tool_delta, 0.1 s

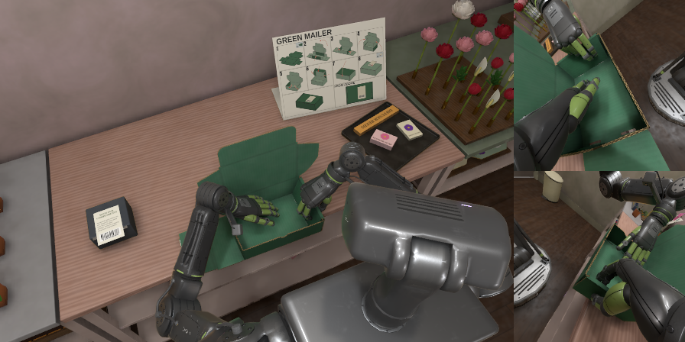R 120 940 542, 1 100 0, -92 0 -38, 16, tips 16 35 122, 23 66 125, 6 66 124, -10 43 56, -22 41 51. L -84 947 499, -14 98 -10, -86 -17 -49, 29, tips 56 -104 75, 27 -143 97, 5 -153 102, -17 -145 97, -40 -123 85. Base. Camera 1806, -5 80 60, 100 6 0

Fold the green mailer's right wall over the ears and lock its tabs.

R500497504501500500485t503527488i499484495m500486495r500500500l501500501 L502492498484500501499t499500500i500499500m499499500r500500500l500500500 B500500500
